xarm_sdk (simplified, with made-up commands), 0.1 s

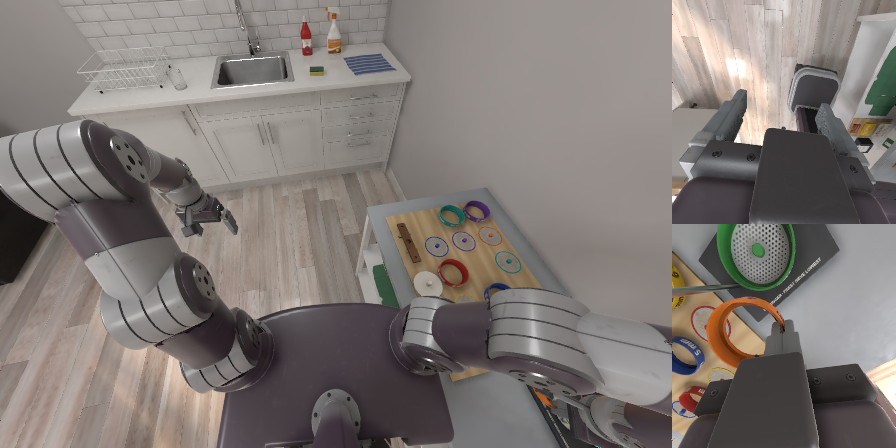R -94 -533 116, -2 -20 -98, -92 38 -6, 4. L 389 330 232, 0 0 -100, 0 -100 0, 94. Base. Camera 10 -6 802, 55 -3 -83, -6 -100 0
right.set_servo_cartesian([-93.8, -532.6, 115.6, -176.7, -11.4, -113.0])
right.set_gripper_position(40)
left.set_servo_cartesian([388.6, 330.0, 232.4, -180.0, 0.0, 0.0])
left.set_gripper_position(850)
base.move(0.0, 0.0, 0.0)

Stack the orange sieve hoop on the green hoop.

right.set_servo_cartesian([-124.7, -552.3, 114.9, -177.7, -11.8, -121.8])
right.set_gripper_position(0)
left.set_servo_cartesian([388.4, 330.2, 232.0, -180.0, 0.1, 0.0])
